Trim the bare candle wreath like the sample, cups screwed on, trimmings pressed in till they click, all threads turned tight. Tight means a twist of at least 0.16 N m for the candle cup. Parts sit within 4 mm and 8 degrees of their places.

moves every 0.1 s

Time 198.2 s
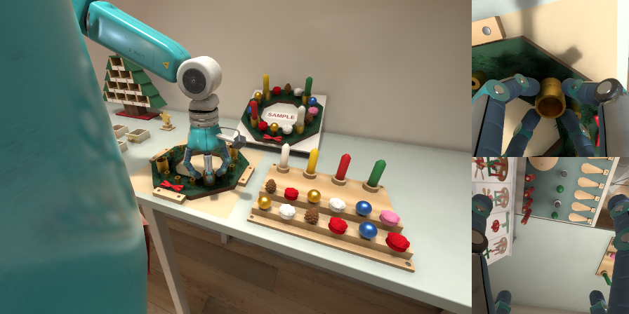C531 R630476233501600500445500584126t500427623i572500623m500572623r428500623e605442168 L487569346500600500527500404033t500523623i523500623m500477623r476500623e423481351 E557531

L499499500500447500500i501500500
L499499500500447500500
L500499499501448500500
L500499499501447500500
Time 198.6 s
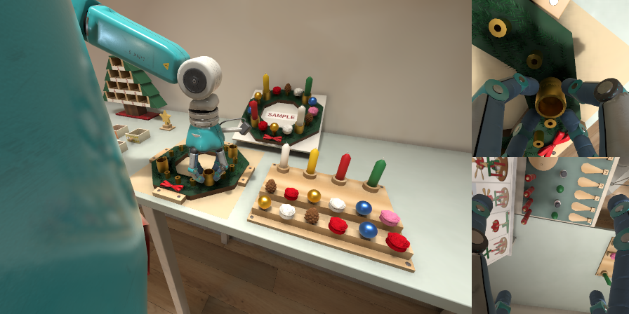C531 R629476233501600500445500584126t500427623i572500623m500572623r428500623e605442168 L487569346500600500588500452033t500523623i524500623m500477623r476500623e422483350 E557531

L499498500501448500500
L499499500500448500500
L500499499500448499500
L499499499501447500500
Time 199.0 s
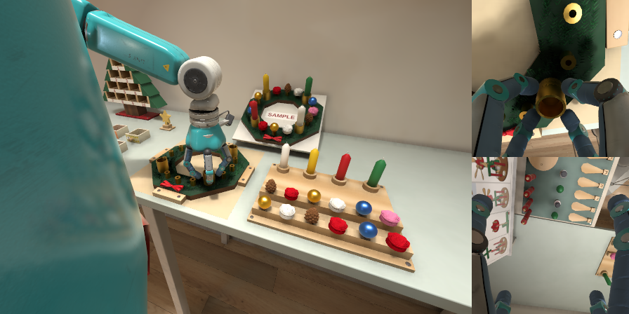C531 R629476233501600500445500584126t500427623i572500623m500572623r428500623e605442168 L487569346500600500598500519033t500523623i524500623m500477623r476500623e420486349 E557531

L499498500501448500500
L500499500500447500500
L500499499500447500500
L500499499501448500500
